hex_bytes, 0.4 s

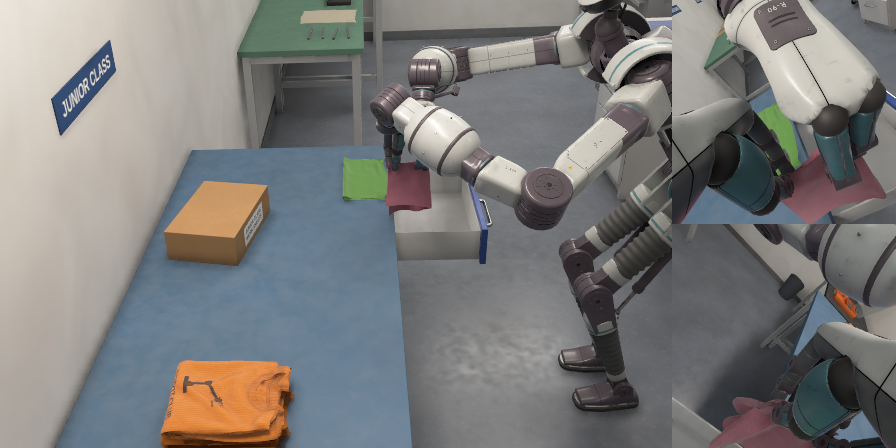R 206 916 1876, -18 98 -4, 4 -3 -100, 0, tips 22 47 153, 31 65 154, 6 69 155. L 129 914 1872, 0 100 0, 3 0 -100, 0, tips 21 -51 151, 29 -68 154, 6 -65 152. Base. Camera 1892, -2 51 86, 100 4 0

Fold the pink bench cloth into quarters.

A5F6F78937A4809856FFF8008008007FA7FF7FD800800800A3F6DB9037787EA854FFF800800800800800800800800800800800800
